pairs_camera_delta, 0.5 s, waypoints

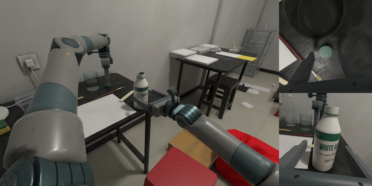R 26 11 684, -55 -28 79, 83 -28 48, 102. L -210 -75 924, 0 86 50, -26 -48 84, 62. Camera 437, 0 -87 -50

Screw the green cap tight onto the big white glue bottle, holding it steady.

R: position x=-24 y=-12 z=+35 rotation rx=+0.0 ry=+0.1 rz=+0.0 grip=-6 | L: position x=+0 y=+21 z=+12
